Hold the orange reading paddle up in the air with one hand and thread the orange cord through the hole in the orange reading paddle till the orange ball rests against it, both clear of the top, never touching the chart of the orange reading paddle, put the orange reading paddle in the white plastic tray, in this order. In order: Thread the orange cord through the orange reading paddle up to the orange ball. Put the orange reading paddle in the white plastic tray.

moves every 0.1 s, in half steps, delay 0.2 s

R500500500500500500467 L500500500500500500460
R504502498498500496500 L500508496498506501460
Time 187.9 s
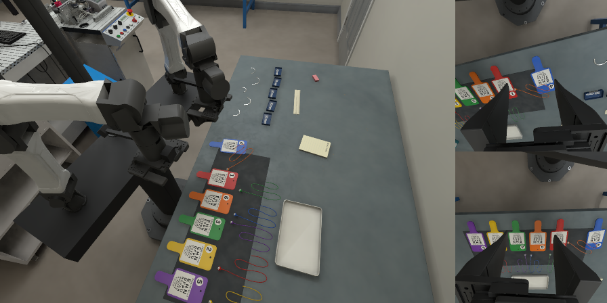C554 R442631333500600501544499590075 L472640389499600499547501588075

R508504498497498490500 L500520488496512502462
R513510500495496487500 L505530479491524500500
R517518498492496481500 L511538474488536500500
R524524498491494475500 L513546470485546497500
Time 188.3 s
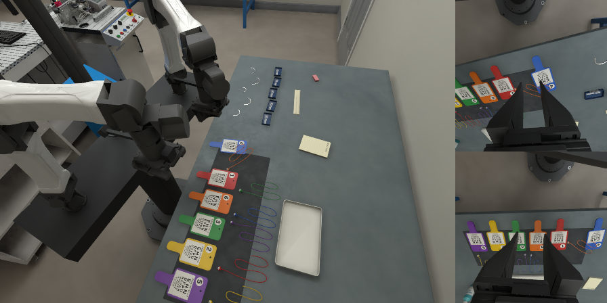C554 R442632333501600500544499590042 L472640388500600497550503586028

R531530499489492472500 L518546465482552496500
R538534498489490467500 L518546463479556495500
R545538498488490466500 L519544460478558494500
R546540497487490464500 L524542460478560494500
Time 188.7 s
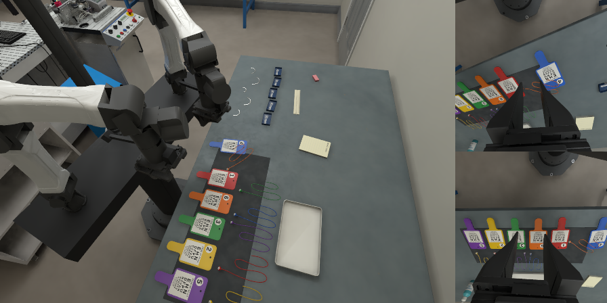C554 R444637333508600497542499591042 L474644385500600491564506577028

R548538497486490462500 L527542462477558492500
R551536497485490460500 L527542462477558492500
R554534498487490459500 L527544462477558492500
R555534497487490459500 L527544462477558492500
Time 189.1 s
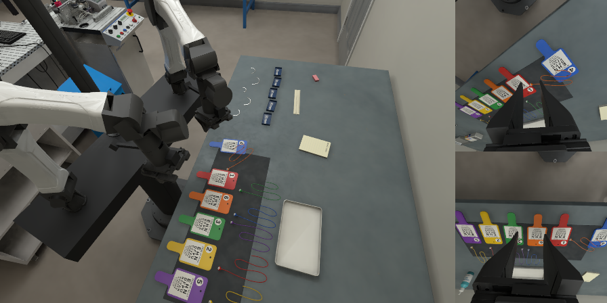C554 R447645333521598492538499592042 L478649381501598481582510556028

R555532497487490459500 L526544461478560494500
R556532499487490459500 L527544462477560492500
R556530499487490459500 L527542462477558492500
R556536499486490462500 L527542465477558492500
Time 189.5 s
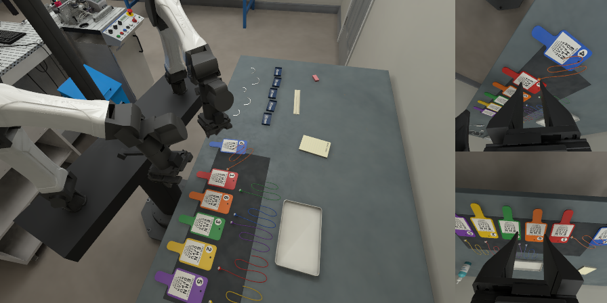C554 R452652332533594488534499594042 L481653376498596472594511533028

R554546498486490466500 L525542466477558492500
R553550496486492471500 L525542466477558492500
R551550497487492473500 L525544466478558494500
R549554498489492476500 L528540460476558493500
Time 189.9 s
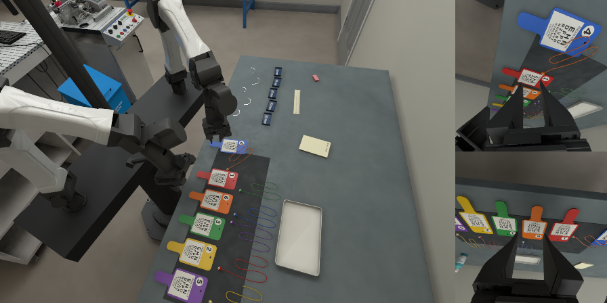C554 R456659332545588485531500595042 L484657372494593464599509508028

R545554498491494480500 L536534449474558489500
R543550499493494483500 L543536440473556488500
R541544500494496485500 L548542433473554488500
R535536501493496488500 L550546432474548489500
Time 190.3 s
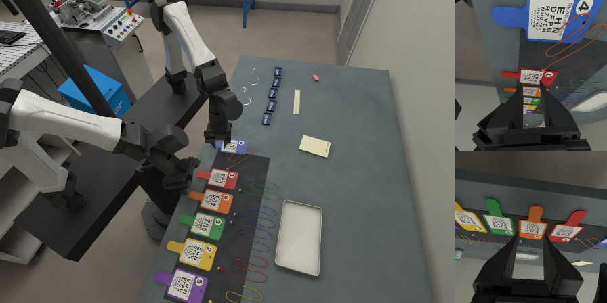C554 R460666332550585484529501596042 L487662368488590459599507487028

R528530501494496489500 L548544437476540490500
R519524501 L538534452
L525520466485520494500
hold
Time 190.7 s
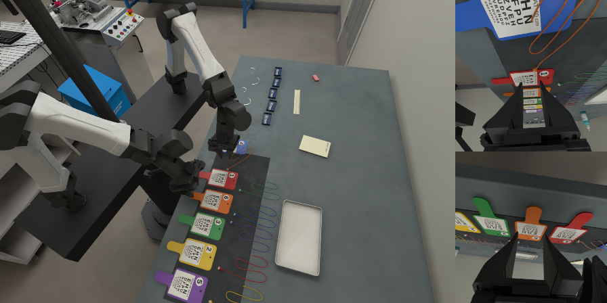C554 R465669332555582484528500596042 L492669361483587454595502469028

hold
R497514499 L509502484
R493524499501500502500 L500520491498504501500
R488534500506504503500 L490540494502504504500
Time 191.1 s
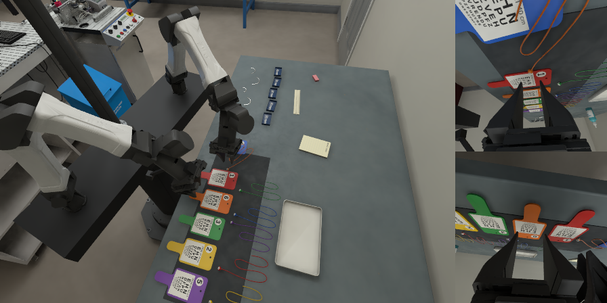C554 R466669333556581484528500596042 L493669359482586453593500464028

R483548498509506504500 L485554492
R481556499512506505500 L483564489
R486556499511506503500 L485562490
R490550499510506501500 L485556492
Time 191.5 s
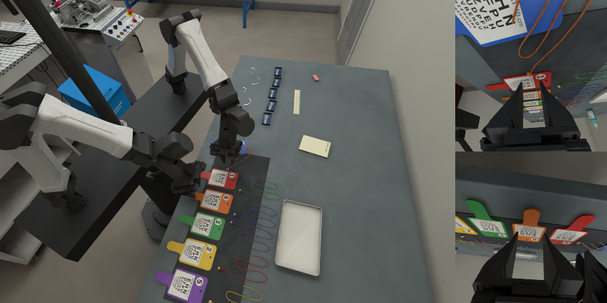C554 R464674332555582485530498596042 L492674359481587454593501464028

R498538501 L489546492
R504528503 L490538494
R504520503 L493530495
hold
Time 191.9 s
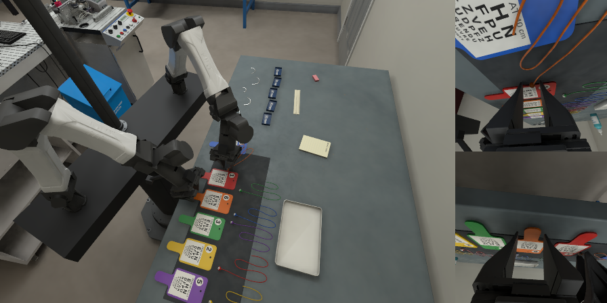C554 R463678332554583485531497595042 L491678358481587454593501463028

R504518503
hold
R504518503504502498460 L491528496499502503472
R504518503504502498460
R503518501504502498460
hold
L497528499
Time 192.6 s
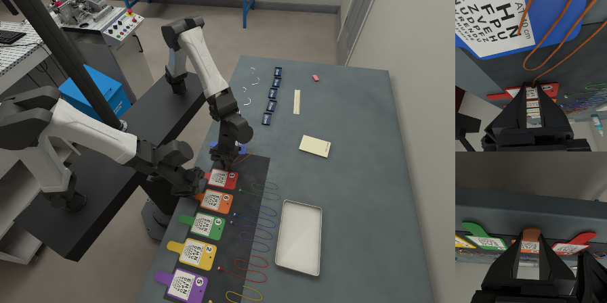C554 R464678332555582486531495595025 L491678358479586453593502463008

R495518498
L495528503
hold
hold
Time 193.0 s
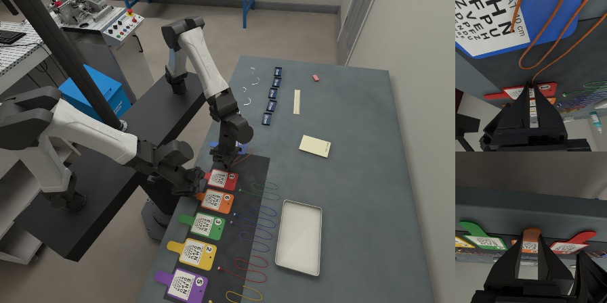C554 R464678332555582486531495595025 L491678357480586452593501463008

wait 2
R504496500504502498500 L499494498495498498500
R514476501504502495500 L502460492487496498500
R515468503503502494500 L503426489477492496500
R515462503 L500392484472490495500
R515456503 L496364468465490494500
R515450503 L494352455460490494500
R515450503 L493350445459490492500
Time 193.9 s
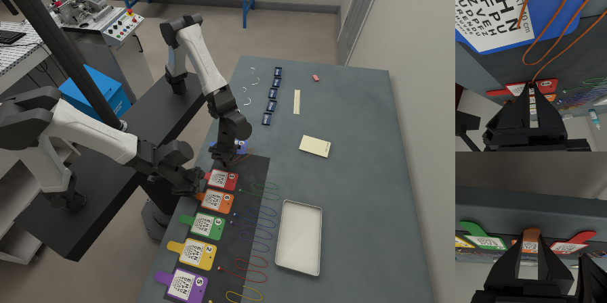C554 R464677332555582486531495595025 L491672358482583448594498465008

R513452502504500495500 L493352440460490494500
R506456499504496498500 L490358440464488492500
R501462493502490499500 L491358437464488492500
R487472484499484503500 L493354433464486492500
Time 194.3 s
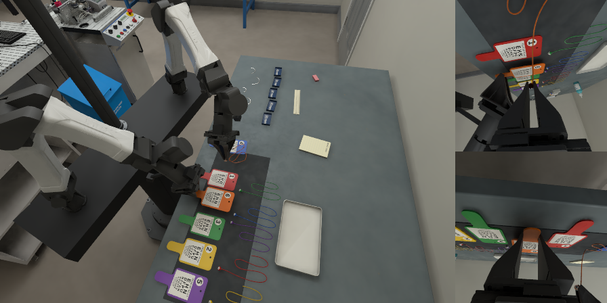C554 R465672333556582487530494595025 L491651351489573432595488471008

R476484477498478508500 L494350435463486491500
R472490474496472509500 L492350436464484492500
R472492474497466511500 L491350437464484492500
R479486475497464506500 L489352438464484492500
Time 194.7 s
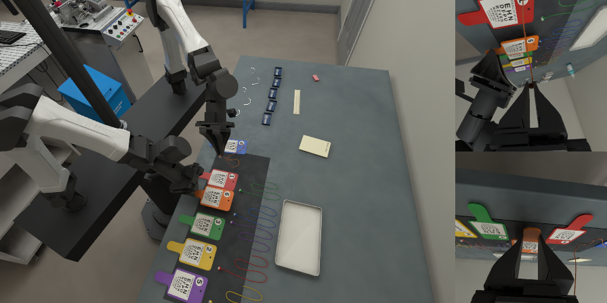C554 R464670330556582490525495597025 L489634343494563423596482478008

R492474477497462504500 L490350440462484493500
R496468477498460501500 L491350446462484493500
R495470478498460501500 L492346452462484493500
R495472478496460502500 L492346461462486493500
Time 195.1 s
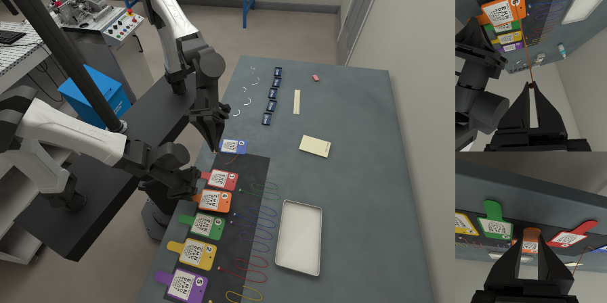C554 R462669326554584495513497599025 L487620336499554416596478485008

R495470478496460502500 L493348467462486493500
R495468478497460499500 L495354478463486495500
R496468475497460499500 L494364485465488494500
R493468474497460499500 L495376491469488494500
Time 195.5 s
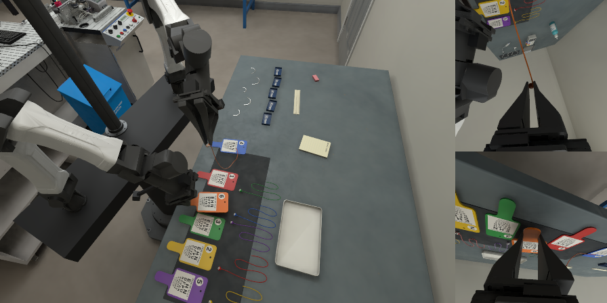C554 R459668323551586502498498600025 L486604331504542409596474493008

R494472476496460502500 L495386496472490495500
R490482478498460505500 L495394498475492496500
R486492478500460509500 L494402501475492496500
R483496477500460509500 L492414507480494497500
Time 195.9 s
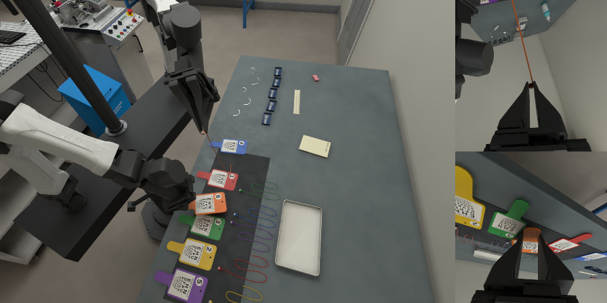C554 R458667318548587509483499599025 L486592329509532406596473500008

R482496476499460510500 L490426507486494499500
R480498477499460510500 L493442499491496500500
R483498477499460510500 L496456493496496502500
R483496477500460509500 L496464493
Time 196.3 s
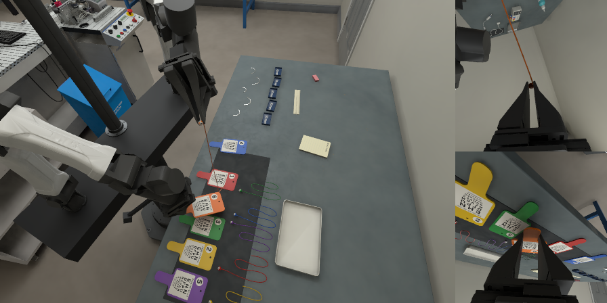C554 R456666314543589515469500595025 L486585329512527404596472504008

R483496477500462509500 L497470495
R485494481500464509500 L497478495506498506500
R488496486502468508500 L497484495
R493496495501472506500 L495482496
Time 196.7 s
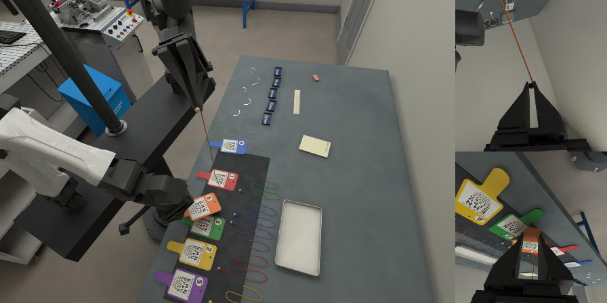C554 R454665310538590520455500589025 L486576329513522403595471506008

R499498503503476505500 L496480497
R503500505500484504500 L495480498
R507500505498492505500 L496482500
R509500504 L495484498
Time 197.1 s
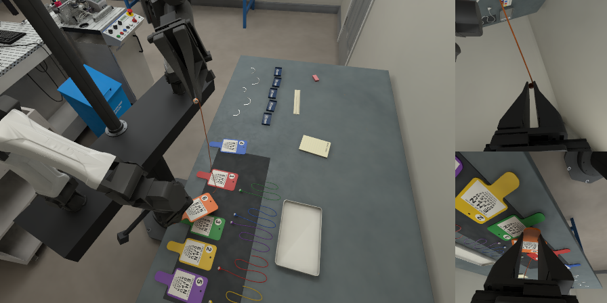C554 R453664309533592523444499583025 L486569329513522403596471506008

R511500503497500504500 L495488498
R512500505 L495494498
L493504499
L493514499
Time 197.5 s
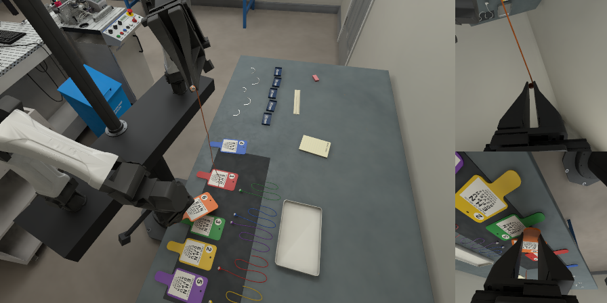C554 R454664310532592523443499582025 L486563329513522403595471507008

hold
hold
hold
hold
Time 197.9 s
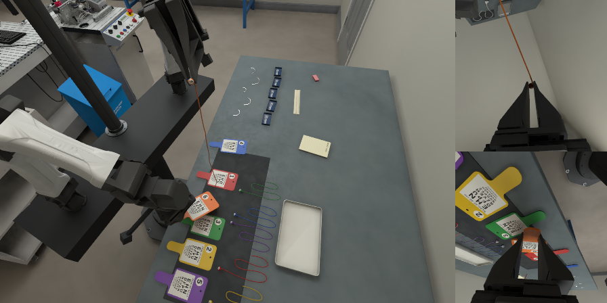C554 R454664310532592523443499582025 L486562329513524404596472506008

hold
hold
hold
hold
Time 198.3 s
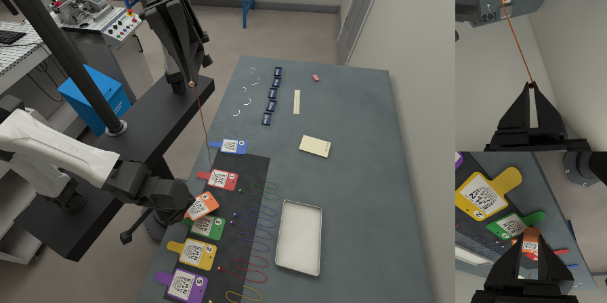C554 R454664310532592523443499582025 L486563329513524404596472506008

hold
hold
hold
hold
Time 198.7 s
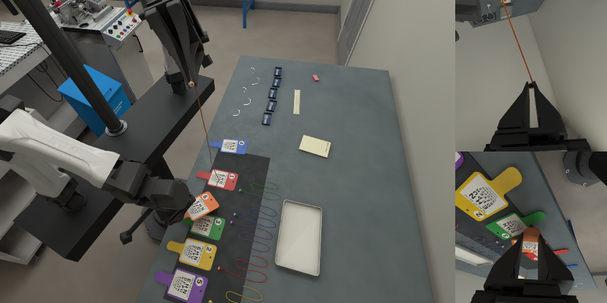C554 R454664310532592523443499582025 L486563329513524404596472506008

hold
hold
hold
hold
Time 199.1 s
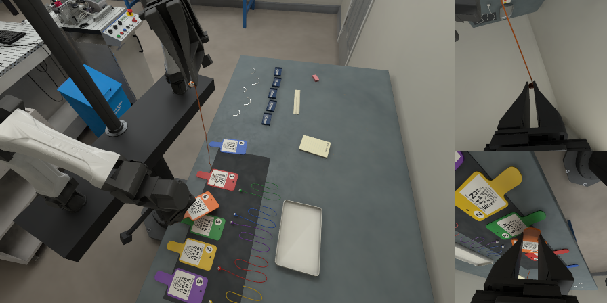C554 R454664310532592523443499582025 L486563329513524404596472506008

hold
hold
hold
hold
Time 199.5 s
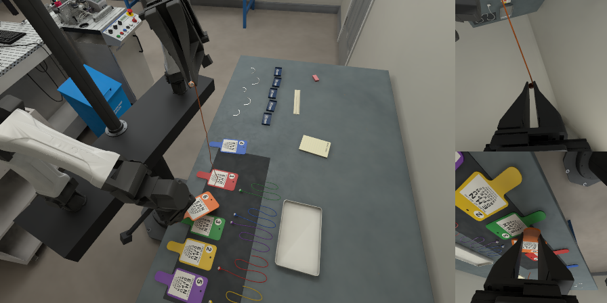C554 R454664310532592523443499582025 L486563329513524404596472506008

hold
R505496509505500504500
R504490516510502506500
R505478518514504508500
R506468519519506510500
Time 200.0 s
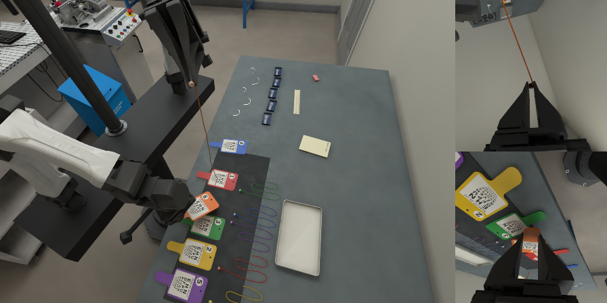C554 R454663310531592523443498582025 L486563329513524404596472506008

R504462523521508514500
R501462527525508516500
R499468532523506517500
R499476535520504516500
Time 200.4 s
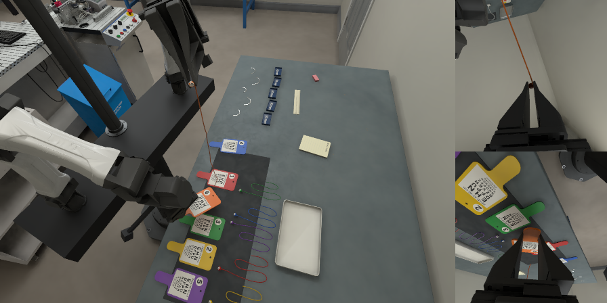C554 R457658312530591528445492583025 L486563329513524404596472506008

R499486532
R498492526511502512500
hold
hold
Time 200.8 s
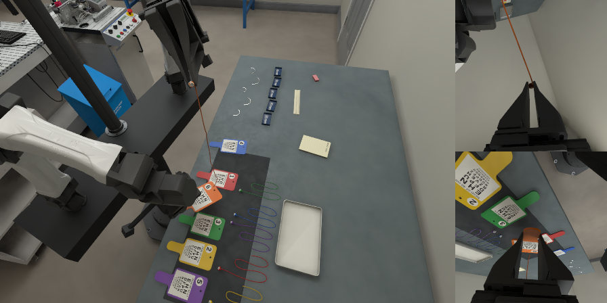C554 R457655315526591534447485583025 L486563329513524404596472506008

R500500513
hold
R505498509503500501500
R510488501499494494500
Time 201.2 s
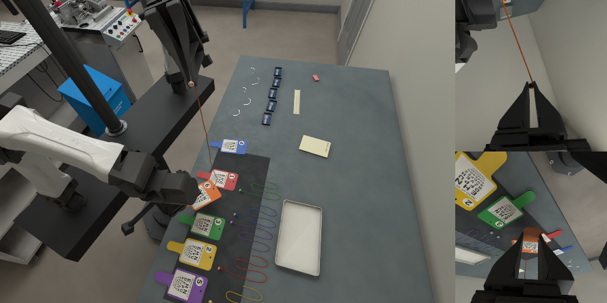C554 R457655315525591534447483583025 L486563329513524404596472506008

R515478494495488487500
R517476493493486483500
R519474492493484483500
R517470493495488482500
R518466495495490482500
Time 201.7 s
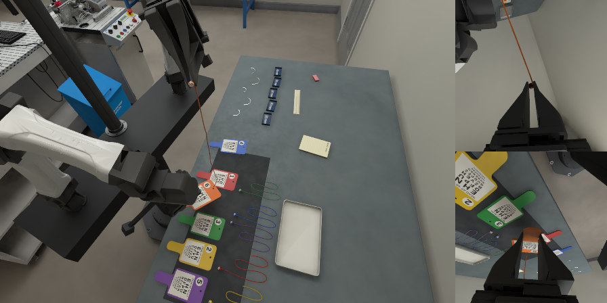C554 R457654315525591534444485581025 L486563329513524404596472506008

R519462494497494481500
R522458495498496480500
R524458494
R525458496499498482500
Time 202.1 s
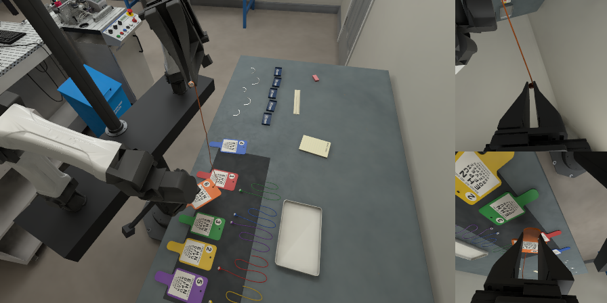C554 R457653314527590534441488580025 L486563329513524404596472506008

R525460496499498482500
R523462496
R520464496500498484500
hold
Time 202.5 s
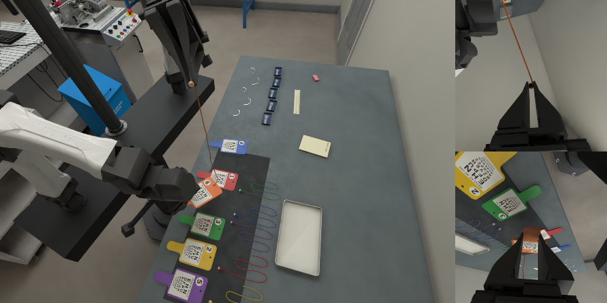C554 R458650314530590533441490580025 L486563329513524404596472506008

hold
hold
hold
R512468498499498489500
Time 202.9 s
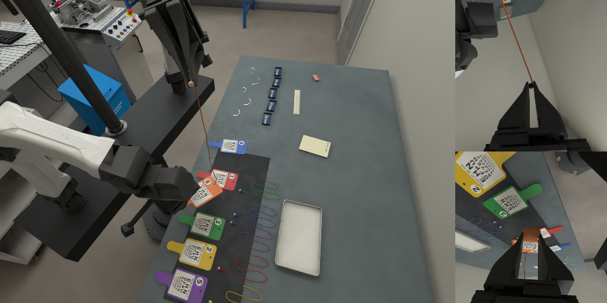C554 R459650314530589533441490580025 L486563329513524404596472506008

R506462499501498493500
R506450499
R504438500
R503428501502502492500
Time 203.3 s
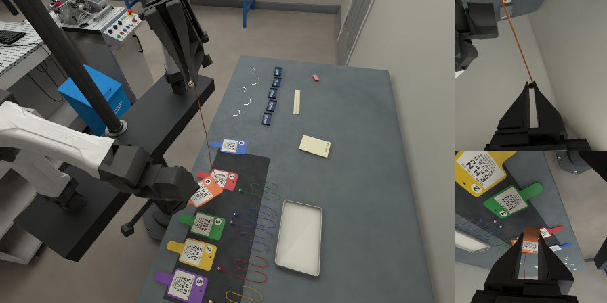C554 R459649314530589533441490580025 L486563329513524404596472506008

R499418503503504494500
R494410506504508491500
R490402510508514489500
R485390519510520485500
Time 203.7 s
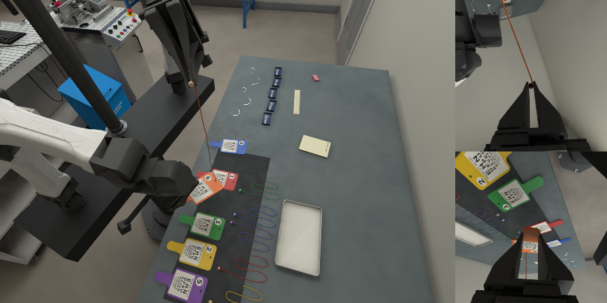C554 R460641314532589533441492580025 L486563329513524404596472506008

R480380527511524483500
R481368528508530477500
R481358528506536474500
R481352528508540473500
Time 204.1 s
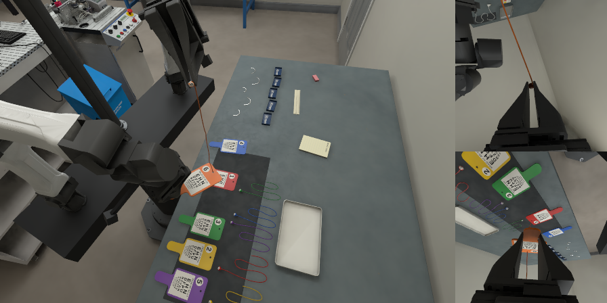C554 R458626316544584532449494586025 L486563329513524404596472506008

R484350529508542473500
R484352529508544473500
R485356531506546474500
R486360533506546474500
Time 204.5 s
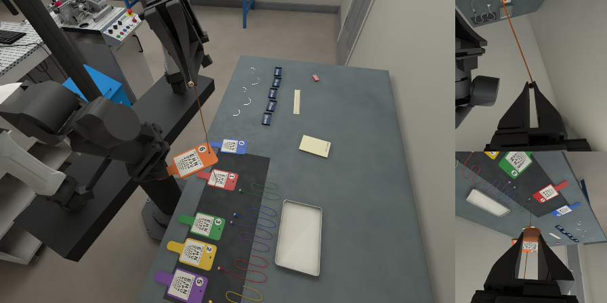C554 R457607320559577527461498592025 L486563329513524404596472506008

R488362532507546476500
R495380523505546479500
R501402518503544485500
R501430511502538492500
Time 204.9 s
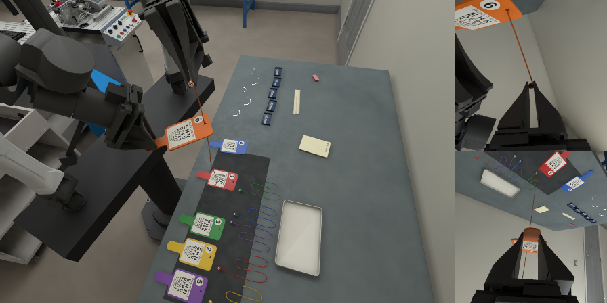C554 R457587326573567517476501597025 L486563329513524404596472506008

R502458504503532496500
R503484496
R499500494501518506500 L497512495
hold
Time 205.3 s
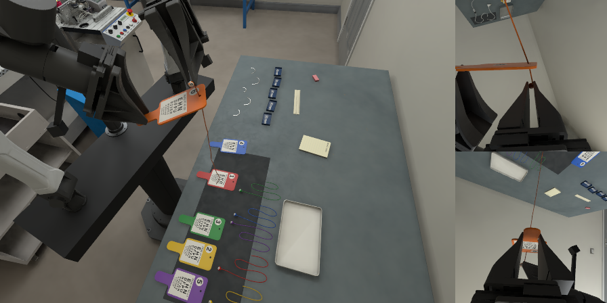C554 R458577328579561508489501599025 L486563329513524404596472506008

hold
hold
hold
hold
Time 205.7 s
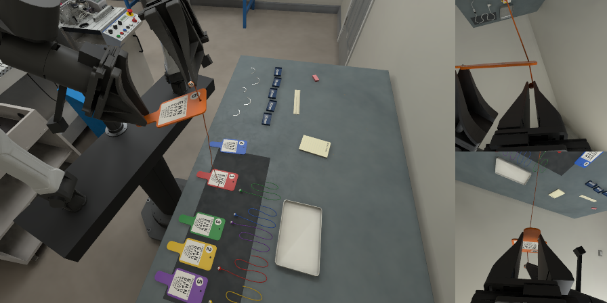C554 R457577327578562505493501600025 L486563329513525404596472506008

hold
hold
hold
hold
